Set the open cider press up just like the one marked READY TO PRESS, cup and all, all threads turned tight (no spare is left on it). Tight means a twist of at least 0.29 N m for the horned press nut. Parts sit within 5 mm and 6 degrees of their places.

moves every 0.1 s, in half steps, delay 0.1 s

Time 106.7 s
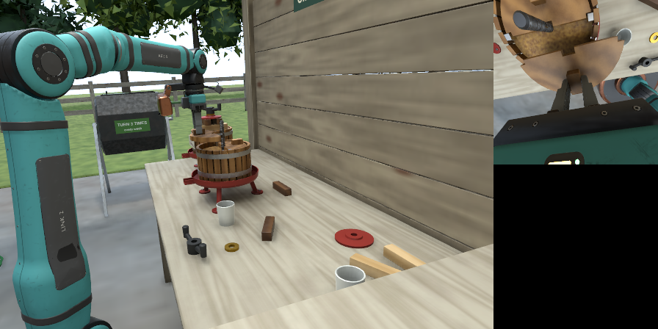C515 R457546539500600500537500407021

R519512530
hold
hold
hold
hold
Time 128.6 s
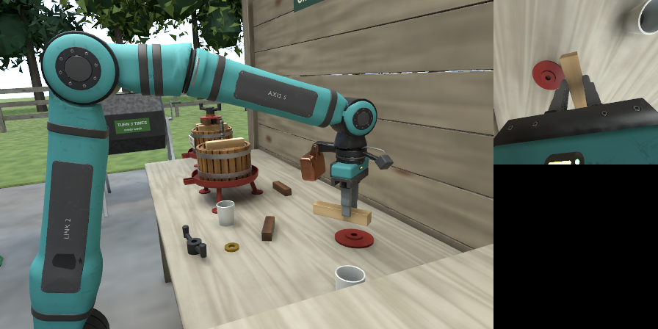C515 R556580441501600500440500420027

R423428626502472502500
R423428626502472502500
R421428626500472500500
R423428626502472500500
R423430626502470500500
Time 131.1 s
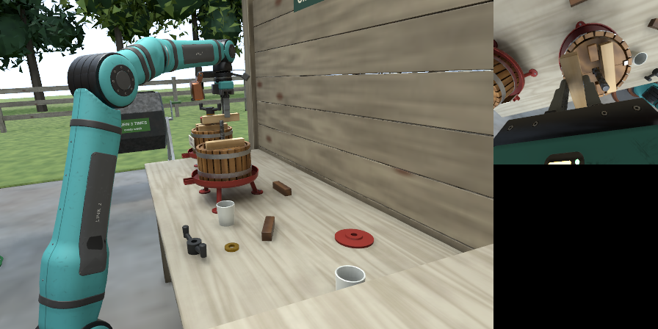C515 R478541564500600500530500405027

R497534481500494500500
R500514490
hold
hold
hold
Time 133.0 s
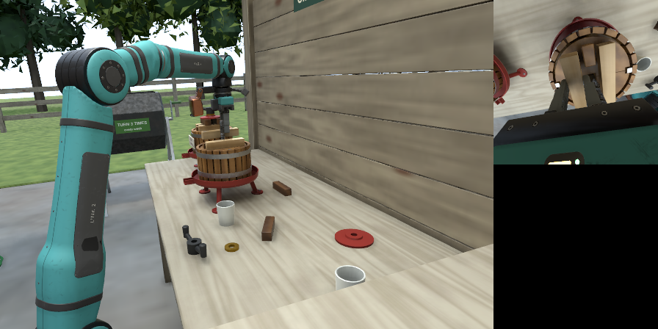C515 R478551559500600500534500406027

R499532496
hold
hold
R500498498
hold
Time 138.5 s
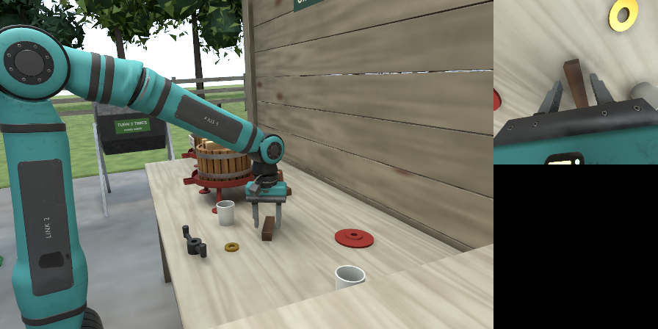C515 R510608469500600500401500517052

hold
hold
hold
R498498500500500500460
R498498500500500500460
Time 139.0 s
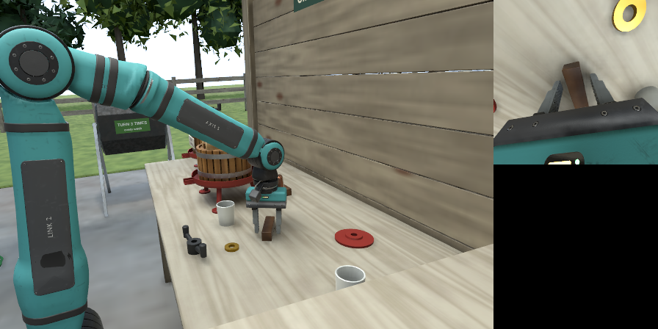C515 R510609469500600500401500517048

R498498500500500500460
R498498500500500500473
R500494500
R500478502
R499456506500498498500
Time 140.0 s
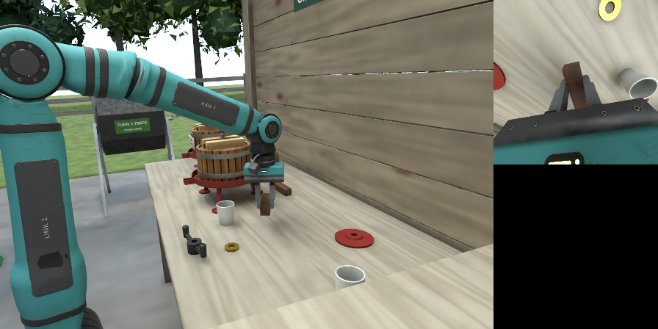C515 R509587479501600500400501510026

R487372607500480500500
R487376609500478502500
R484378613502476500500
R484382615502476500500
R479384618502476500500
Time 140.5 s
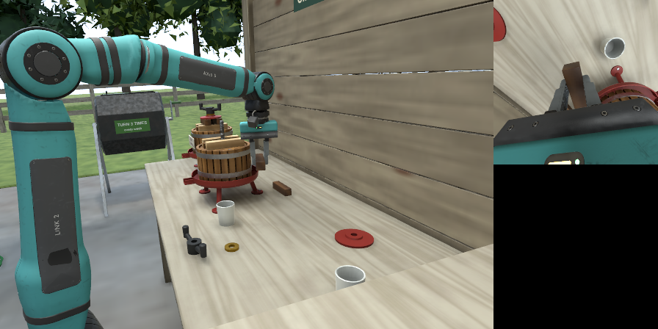C515 R507558505501600500400501492026

R474394623500476500500
R467406630500476500500
R453428638500476500500
R441452640500476502500
R426480629502478502500
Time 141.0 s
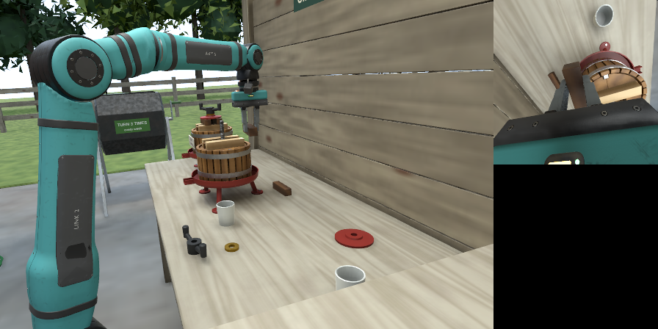C515 R499542531501600500403500476026

R419504612502482500500
R428518577502488500500
R443522545502492500500
R468516519
hold
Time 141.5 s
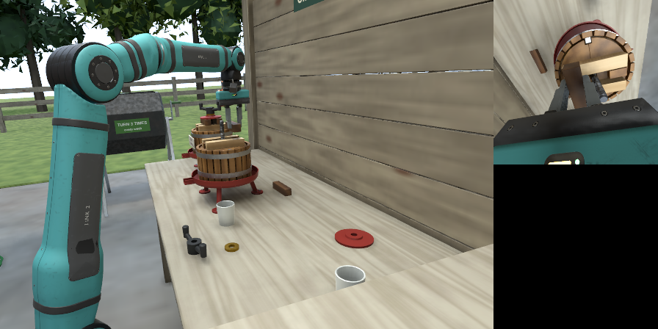C515 R486545548500600500406500467026

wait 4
R501498496
R501498494
hold
hold
hold
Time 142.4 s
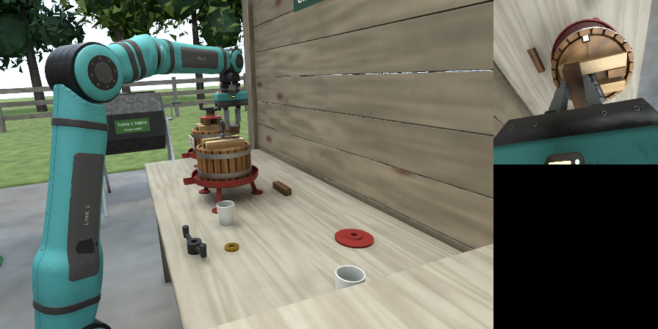C515 R486546548500600500406500467026

hold
R496502497500498500500
R493508495
R489518494
R489524494
R492522497
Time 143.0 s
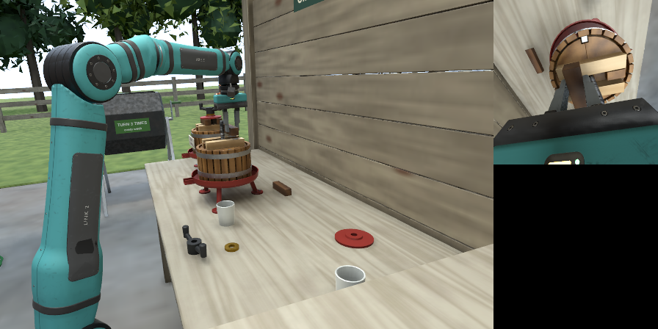C515 R484549547500600500406500466026

R496516497
hold
R501502496
hold
hold
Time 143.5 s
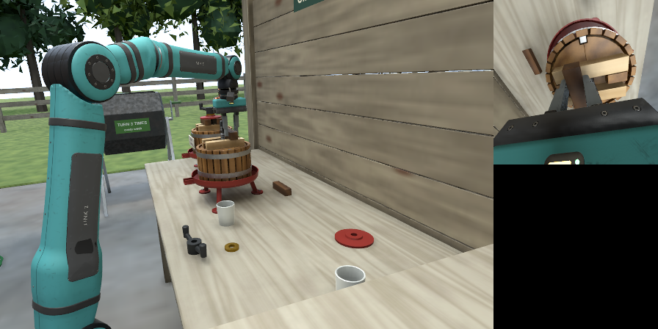C515 R484551547500600500406500466026

R500498498500500500525
hold
hold
hold
R499494496
R499480496
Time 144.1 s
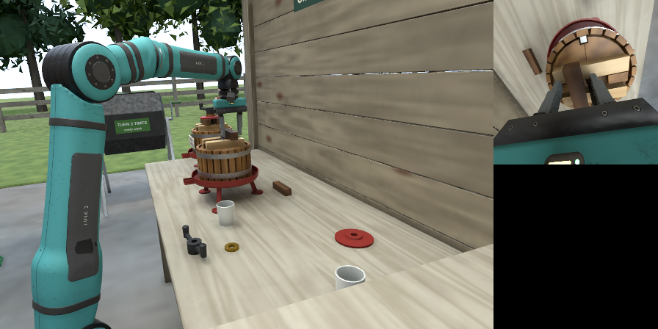C515 R484551547500600500406500466051

R505460497
R529436495500498500500
R562426497500496500500
R596450509
R615490525
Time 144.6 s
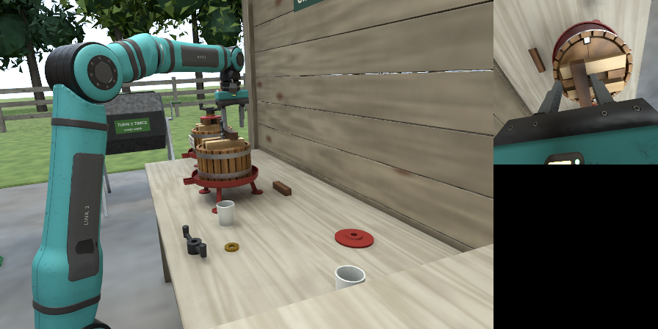C515 R490541547500600500406500465051

R619538537500498500500
R612572542
R596596541
R582608539
R566620538
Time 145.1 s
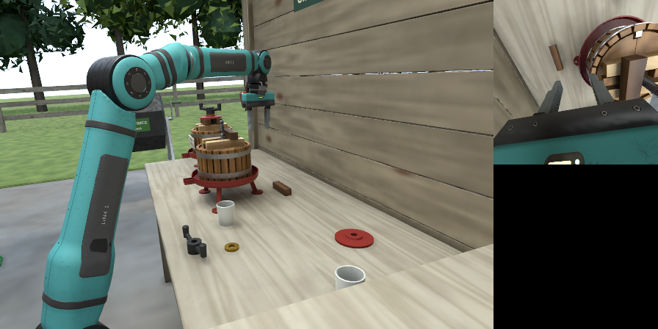C515 R514552555499600500407499464051

R557626536
R547632533
R539634531
R532630528
R526620523
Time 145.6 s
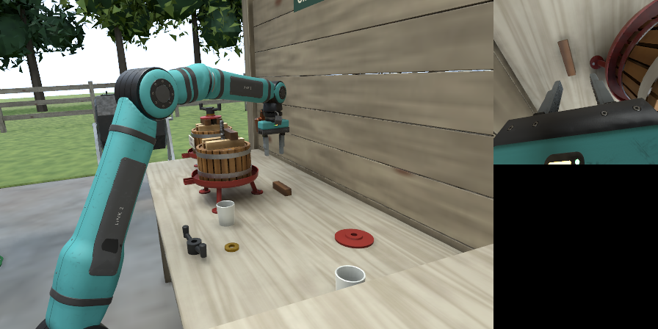C515 R526583563500600500407500464051

R520594516
R513562508
R506532503
hold
hold
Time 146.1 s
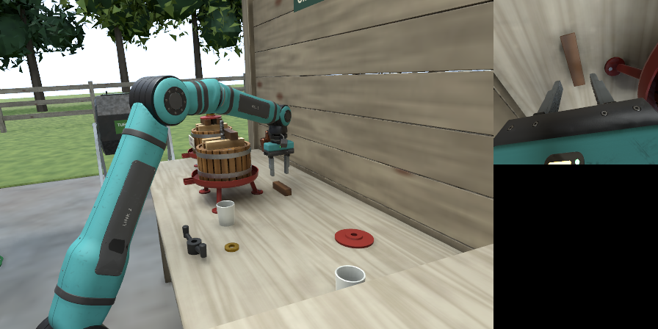C515 R528597566500600500407500464051

hold
R496510499500502500500
R492526499
R492548499
R494560499
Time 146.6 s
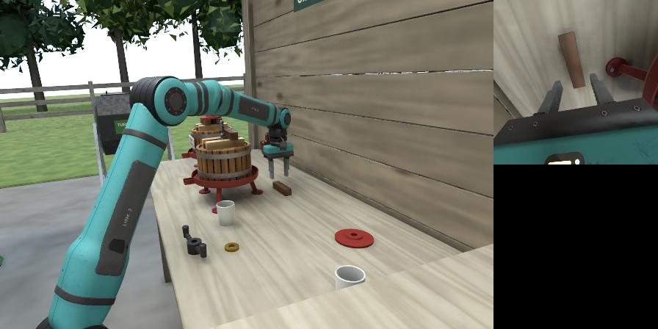C515 R528601566500600500407500464051

R498554498
R500540498
R500520498
hold
hold
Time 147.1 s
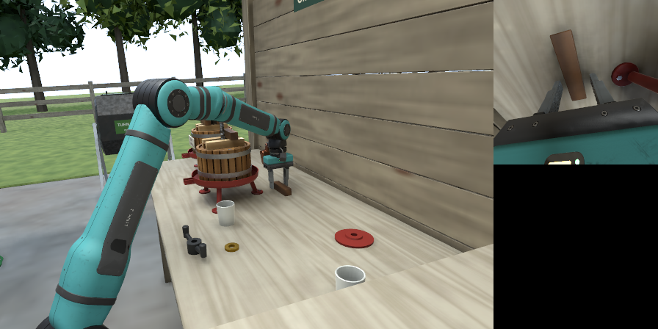C515 R527610566500600500407500464051

hold
R498496498500500500460
R498496498500500500460
R500496498500500500460
R500498498500500500472
R500494498
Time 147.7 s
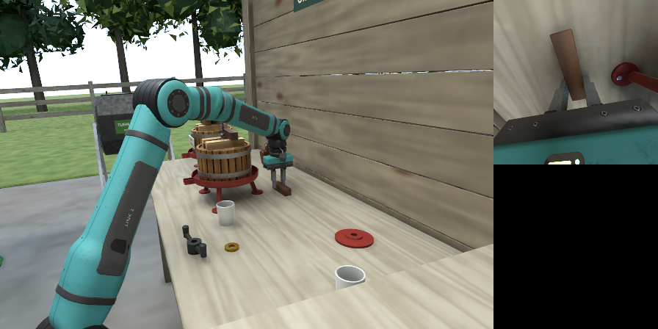C515 R527610566500600500407500464027

R498480498
R496458497
R491418496
R481386495
R471362493
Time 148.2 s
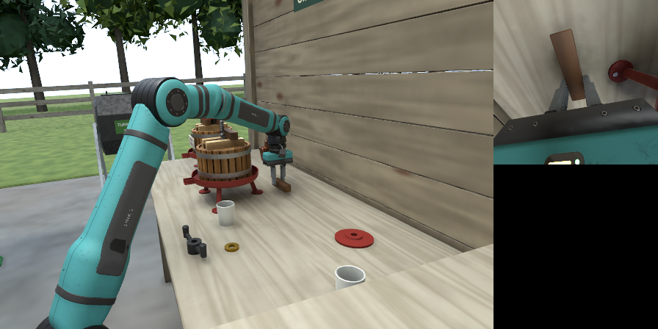C515 R527602566500600500407500464027

R463350491500502500500
R457350490
R451350491500502500500
R443354490500502500500
R437356487
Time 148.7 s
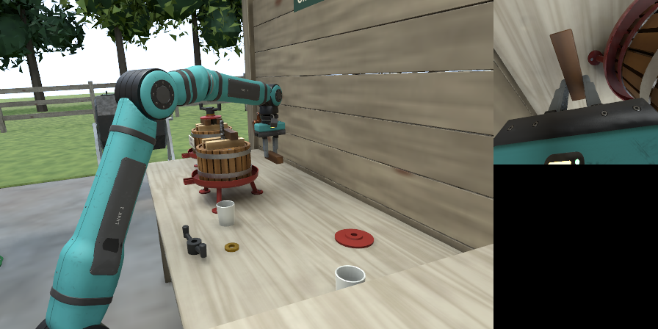C515 R518571565500600500406500465027

R428362481500502500500
R419368477
R407374475500504500500
R399382472
R391392471
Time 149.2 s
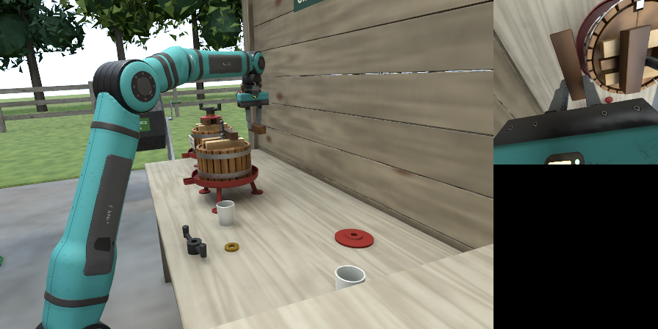C515 R501543561501600500406501467027

R384402467500502502500
R372424465500504502500
R365450462
R365494462
R378536466
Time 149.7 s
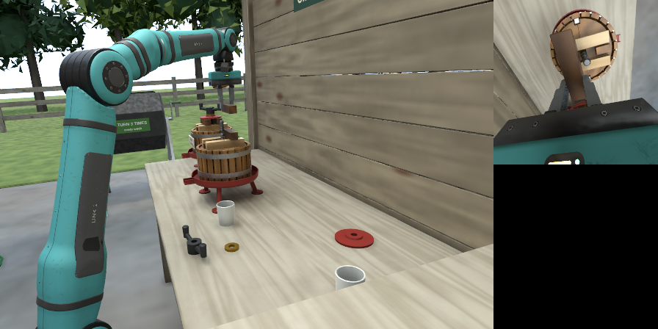C515 R475526555500600500405500469027

R425578478502498500500
R473598491502496500500
R509590497500494500500
R520564500
R514532499500498500500
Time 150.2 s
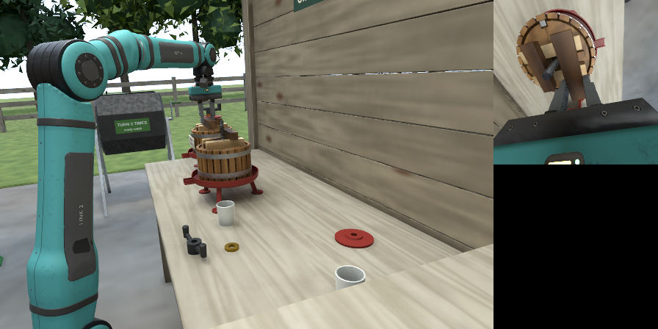C515 R464543552500600500406500467027

R507510497
hold
hold
R502502500
R508510503
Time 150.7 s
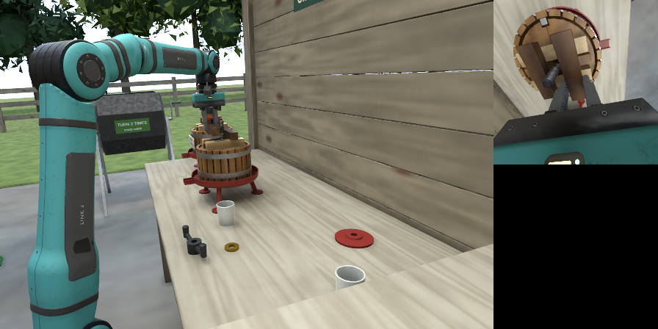C515 R465546552500600500406500467027

R509520506
R509526504
R506524501
R502516498
R500508498
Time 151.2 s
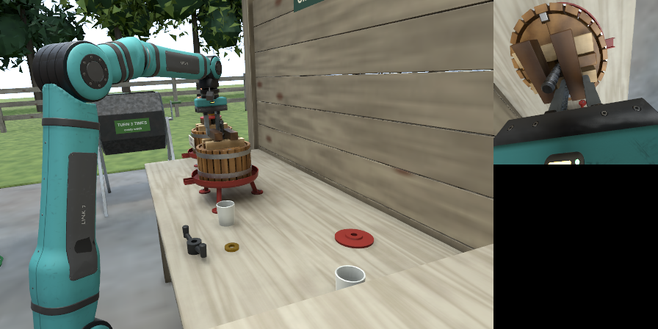C515 R467551554500600500406500467027

hold
hold
R500498498500500500525
hold
hold
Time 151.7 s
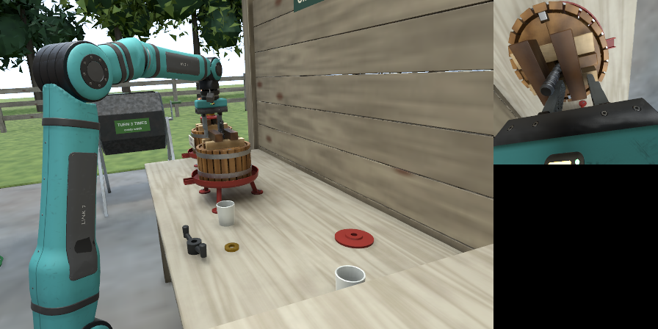C515 R467551554500600500406500467052

hold
R499494496
R498478498
R502456498
R517418507500496500500
R537392507500494500500
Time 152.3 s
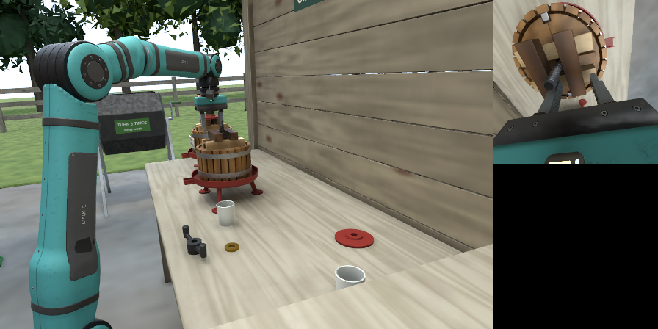C515 R468543555500600500406500465052

R565392479500492500500
R588418438500492500500
R603466402500492500500
R609510387
R609546387500496500500
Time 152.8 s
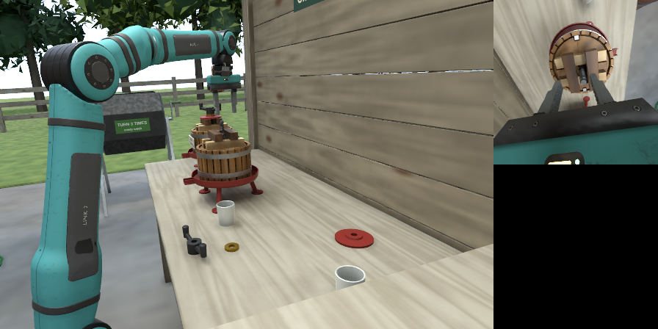C515 R485532542500600500408500461052

R609564389
R606574393
R606578393
R604580393500498498500
R606580393
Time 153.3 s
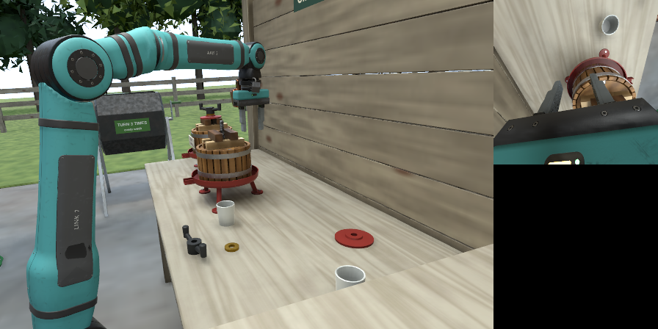C515 R508547520500600500408500460052

R606580395
R606580395498498500500
R606582395498498500500
R604582395
R604582395
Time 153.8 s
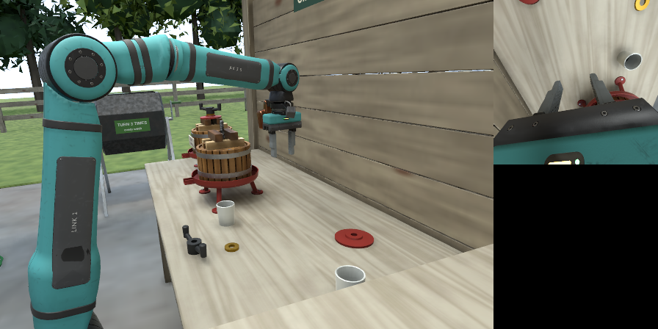C515 R530564497499600500409499458052

R604582397500498498500
R606582397
R606582397
R604586397
R601586398
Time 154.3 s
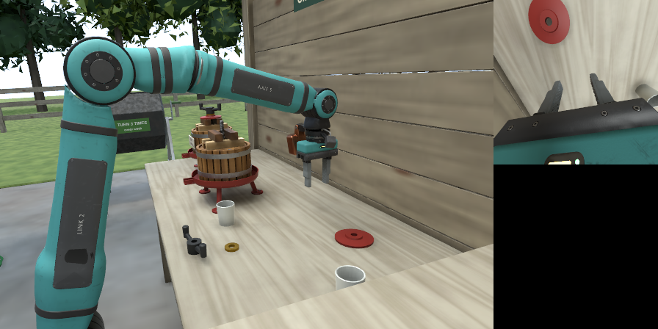C515 R552582475499600501409500458052

R596586405
R586582416
R566566437
R542548457
R520524477
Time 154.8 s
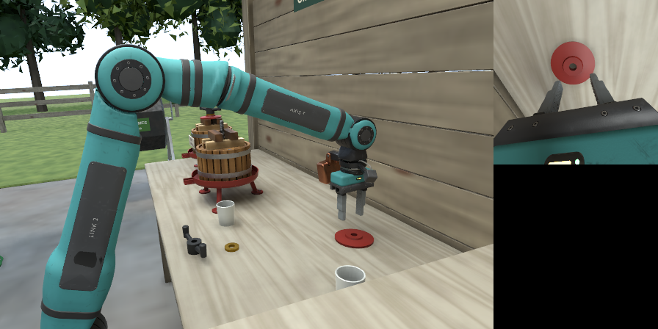C515 R569598459500600501409500458052

hold
hold
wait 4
R495496503
hold
hold
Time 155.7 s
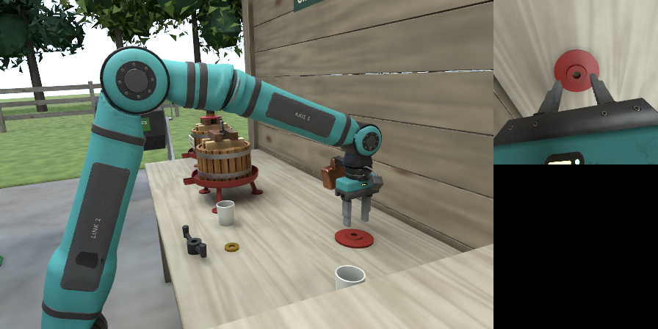C515 R570600458500600500409500458052

hold
hold
R498510502500502500512
R495522503
R495540505
R493550503
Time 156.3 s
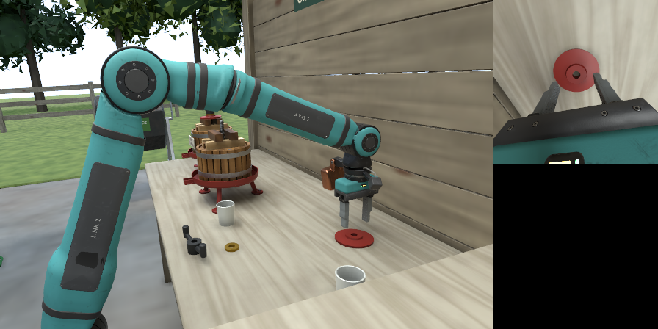C515 R570603458500600500409500458064

R496546501
R498532502
R498516502
hold
hold
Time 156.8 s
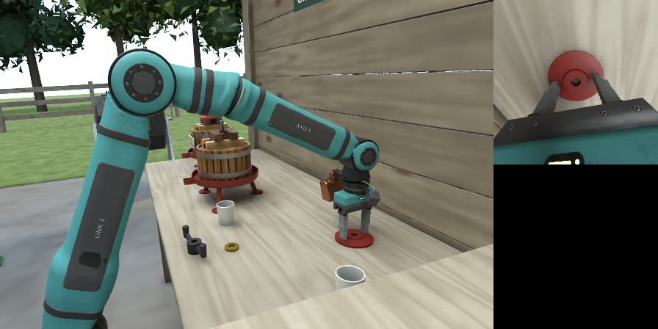C515 R569610458500600500409500458064

hold
R498498500500500500460
R498498500500500500460
R498498500500500500460
R498496500500500500490
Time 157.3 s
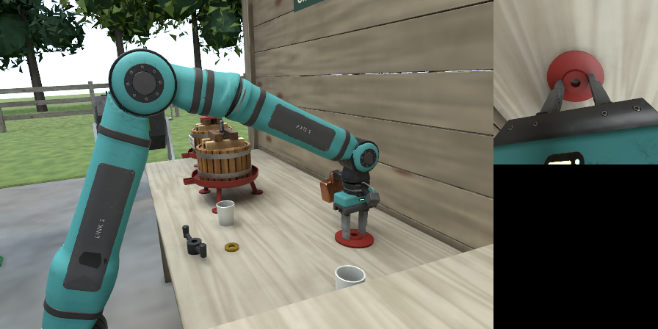C515 R569610458500600501409500458045

R498494500500500500490
R496478501498500500490
R491456506498498500500
R473420524500492498500
R454392545500484498500
R430378565500478498500
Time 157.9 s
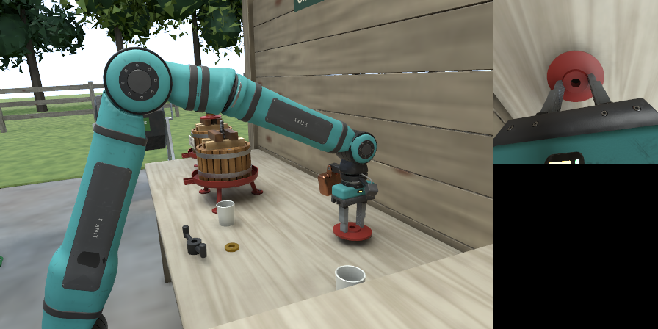C515 R566601462500600500411500455045

R415380580500474500500
R405390589500470500500
R402396594500468500500
R400400596500466500500
R397400598500464500500
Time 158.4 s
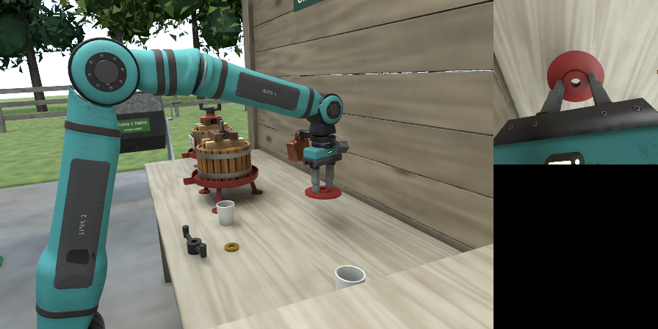C515 R547578480501600500423500437045

R397402598502464502500
R395402597502462502500
R398404596502462502500
R397404598500462500500
R397404598500462500500
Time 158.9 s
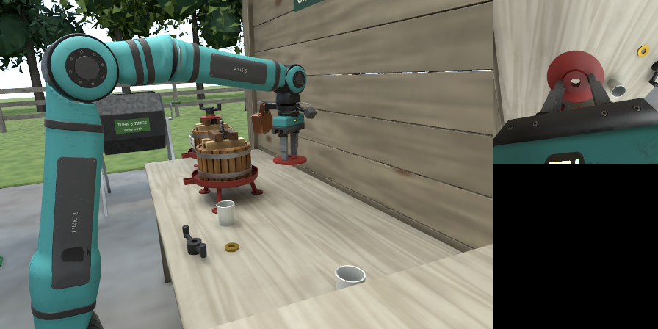C515 R526558501500600500443500418045

R397404598500462500500
R397404598500464500500
R397404598502466500500
R395408599502468500500
R393412599502470500500
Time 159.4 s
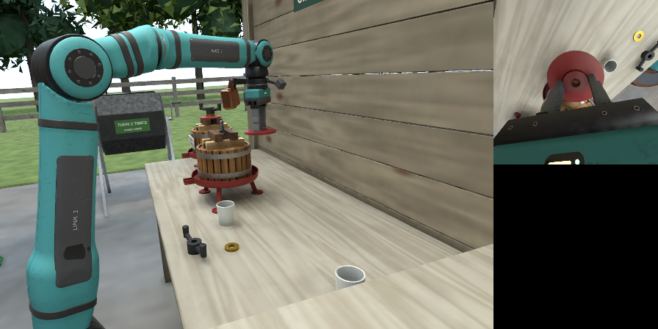C515 R505539522500600500466500406045

R390420602500472500500
R390432604500476500500
R390462602500484500500
R398492594
R420514571502496502500
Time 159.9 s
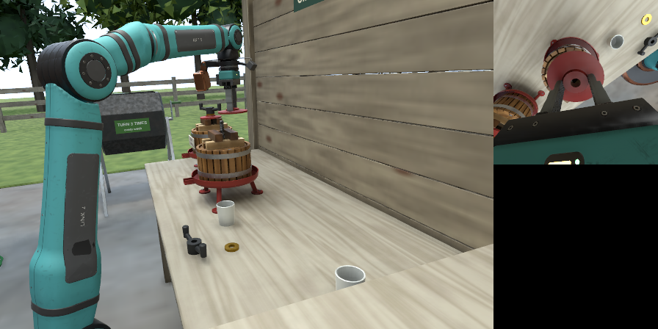C515 R482528544501600500481500402045

R447520547
R472514521
R488504508500500500500
hold
hold
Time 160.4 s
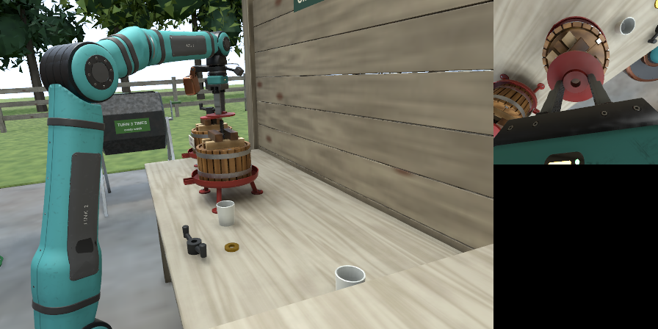C515 R475531551500600500482500402045

R500496498
hold
hold
R501494496
R501494494
R501494492
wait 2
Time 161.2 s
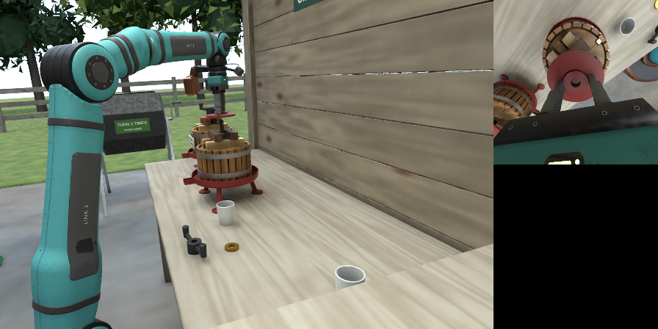C515 R475531550500600500482500402045

hold
R498502498
R498510498
R498522498
R498530498
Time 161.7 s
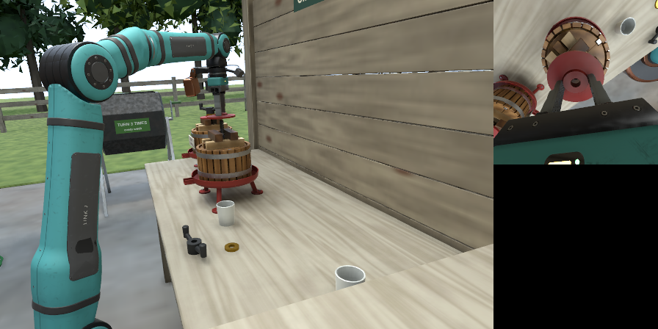C515 R475534550500600500482500402045

R499536496
R501536496
R501536496
R500532498
R498526498
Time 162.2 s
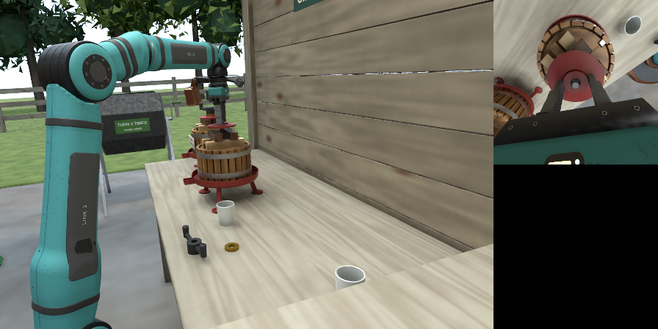C515 R475543550500600500482500402045

R498516498
hold
hold
R501496496
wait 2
R501500496500500500518
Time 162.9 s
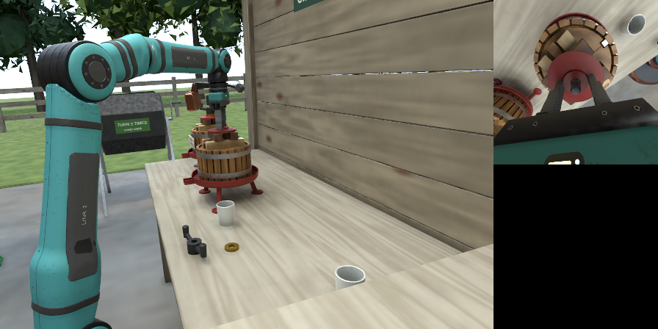C515 R475545550500600500482500402045

hold
hold
R498498498
R500488498
R500470498
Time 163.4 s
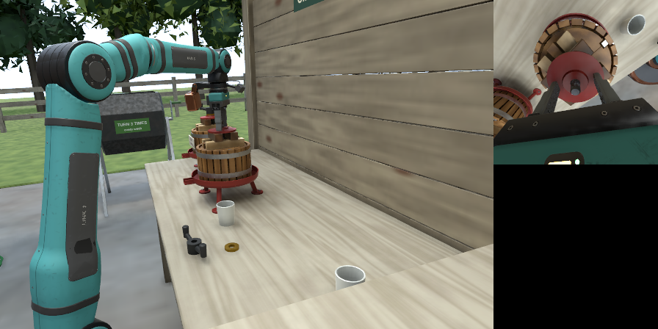C515 R475545550500600500482500402063

R515442486500502500500
R537416466500508500500
R553426432500512500500
R553470394500512500500
R540522365500512500500
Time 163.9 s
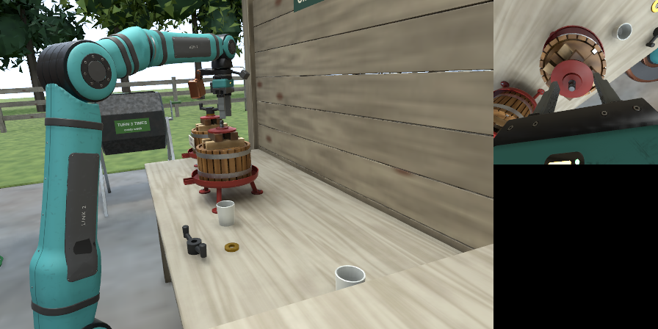C515 R482533541500600500477500403063

R526560354500510500500
R514582354500508498500
R506594361500508498500
R502600362500508500500
R499602366
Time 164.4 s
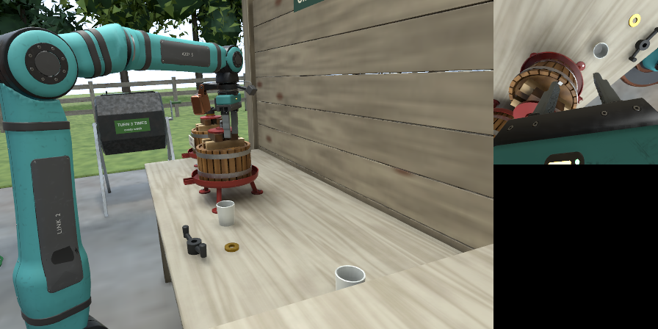C515 R486550511500600500470501404063

R499602366500506500500
R499604368498506500500
R499604368498506500500
R499606370498504500500
R496606371500504500500
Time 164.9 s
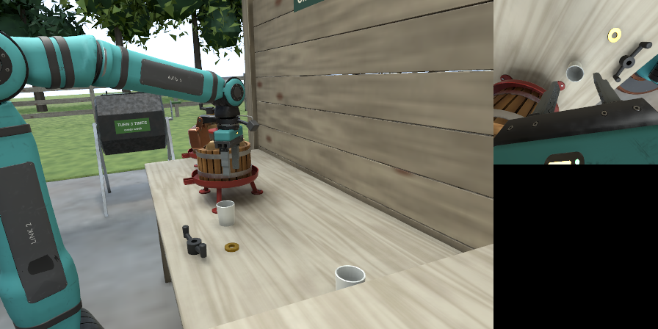C515 R485575480500600500466500406063

R496606371
R497606378
R498604386
R498592408
R497570435
